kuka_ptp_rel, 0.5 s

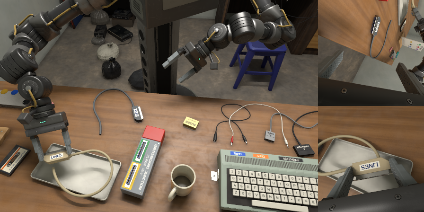R joints -32 61 43 109 -58 -26 -94, 421 -646 849, 66 -14 -74, -21 -98 0, 73. L joints 55 8 -72 119 -58 -23 -14, 316 -157 885, -13 -81 -58, -9 -57 82, 110. Torso joints 677. Camera 846 -489 1443, -57 28 -77, 47 88 -2

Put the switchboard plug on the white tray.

R: PTP_REL {A1 0.82, A2 -0.68, A3 -2.08, A4 -1.92, A5 2.02, A6 -0.30, A7 -1.76}
R: GRIP(60.0)
L: PTP_REL {A1 0.01, A2 -0.04, A3 -0.01, A4 -0.06, A5 -0.01, A6 0.00, A7 0.00}
